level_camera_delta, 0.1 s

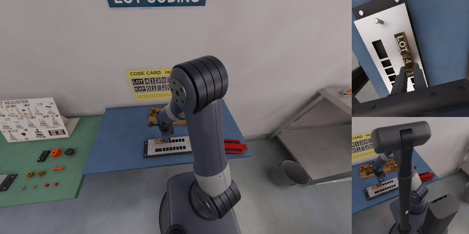R -58 654 360, -2 100 0, -11 0 99, 15. Base. Head -6 50. Camera 713, 0 77 64, 100 0 0

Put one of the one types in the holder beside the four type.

R500508500500500500485 B500500500
